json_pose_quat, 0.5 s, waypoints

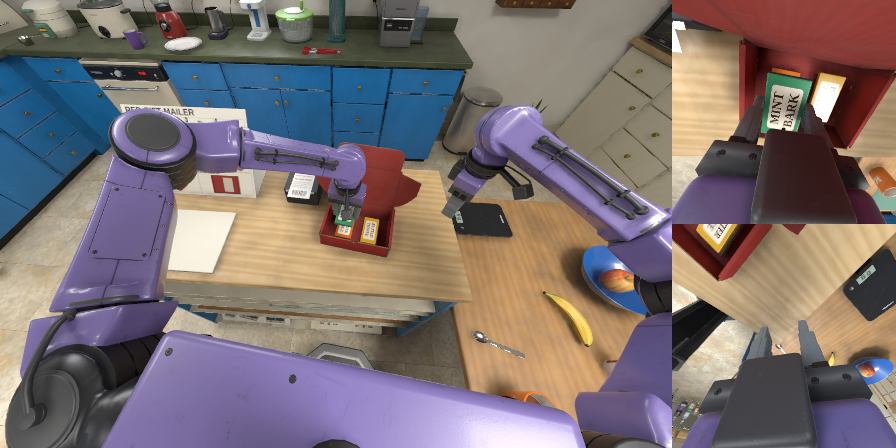R 517 -217 215, 0 0 -100, 83 -56 0, 40. L 537 53 105, 12 0 -99, -6 -100 -1, 54. Base. Head 10 56. Camera 121 11 654, 55 10 -83, 17 -98 0
{"right": {"position": [0.517, -0.217, 0.215], "rotation": [0.002, 0.883, 0.469, 0.002], "gripper": 0.040}, "left": {"position": [0.537, 0.053, 0.105], "rotation": [0.001, -0.998, 0.032, -0.061], "gripper": 0.054}, "base": [0.000, 0.000, 0.000], "head": [0.174, 0.976]}

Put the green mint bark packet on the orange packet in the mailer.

{"left": {"position": [0.536, 0.053, 0.052], "rotation": [0.000, -0.998, 0.032, -0.061], "gripper": 0.044}}
